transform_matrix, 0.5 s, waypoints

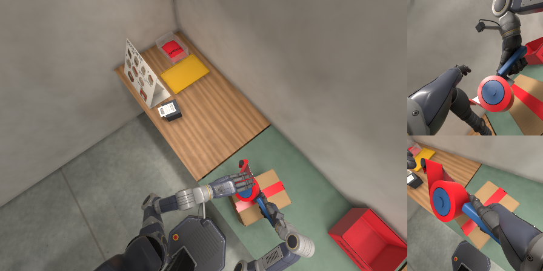R 477 47 339, -53 47 -71, 85 23 -48, 0, tips 68 96 77, 22 47 82, 5 40 74, -12 40 69, -29 46 64. L 471 184 423, 59 -14 -80, -70 40 -59, 96, tips 15 32 111, 21 -125 111, 4 -125 112, -13 -126 109, -29 -120 89. Base. Camera 346 200 1266, 18 28 -94, 77 -63 -4
right matrix: 0.059 0.849 -0.525 0.477 0.851 0.232 0.471 0.047 0.521 -0.475 -0.709 0.339; gripper: 0.000; thumb: 0.068 0.096 0.077; index: 0.022 0.047 0.082; middle: 0.005 0.040 0.074; ring: -0.012 0.040 0.069; little: -0.029 0.046 0.064
left matrix: -0.402 -0.702 0.588 0.471 -0.905 0.404 -0.136 0.184 -0.142 -0.587 -0.797 0.423; gripper: 0.096; thumb: 0.015 0.032 0.111; index: 0.021 -0.125 0.111; middle: 0.004 -0.125 0.112; ring: -0.013 -0.126 0.109; little: -0.029 -0.120 0.089
base: 0.000 0.000 0.000

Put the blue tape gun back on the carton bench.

right matrix: 0.057 0.851 -0.522 0.477 0.845 0.237 0.479 0.047 0.531 -0.468 -0.706 0.340; thumb: 0.064 0.096 0.080; index: 0.022 0.046 0.078; middle: 0.005 0.041 0.069; ring: -0.012 0.040 0.065; little: -0.029 0.046 0.062
left matrix: -0.396 -0.705 0.588 0.484 -0.907 0.400 -0.131 0.154 -0.142 -0.586 -0.798 0.383; thumb: 0.015 0.033 0.109; index: 0.021 -0.127 0.109; middle: 0.004 -0.127 0.111; ring: -0.013 -0.127 0.107; little: -0.030 -0.123 0.086
